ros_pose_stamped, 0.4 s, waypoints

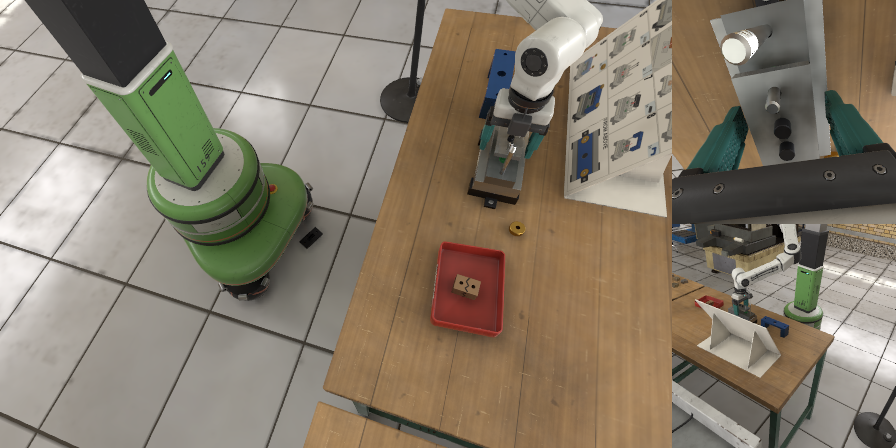R 833 101 901, 0 0 -100, 99 12 0, 78. Base. Camera 796 -507 1561, -27 40 -87, 90 43 -8
pose: {position: {x: 0.8329, y: 0.1009, z: 0.9008}, orientation: {x: 0.664, y: 0.748, z: 0.001, w: 0.000}}
gripper: {position: 0.0780}
base: {forward: 0.0000, left: 0.0000, turn_left: 0.000}

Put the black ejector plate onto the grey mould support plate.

pose: {position: {x: 0.8160, y: 0.0881, z: 0.9874}, orientation: {x: 0.677, y: 0.736, z: 0.003, w: 0.002}}
